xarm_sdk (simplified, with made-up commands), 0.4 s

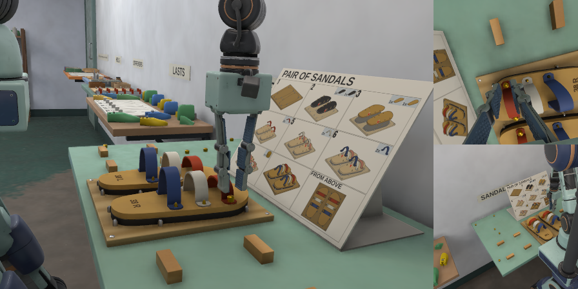R 419 -243 75, 0 0 -100, -100 1 0, 22. Base. Camera 122 -788 283, 42 88 -23, 91 -42 5
arm.set_servo_cartesian([419.3, -243.3, 75.0, -179.8, -0.2, -90.5])
arm.set_gripper_position(133)
base.move(0.0, 0.0, 0.0)

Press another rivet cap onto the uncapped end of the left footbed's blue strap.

arm.set_servo_cartesian([441.9, -173.7, 111.4, -180.1, 0.1, -90.6])
arm.set_gripper_position(152)
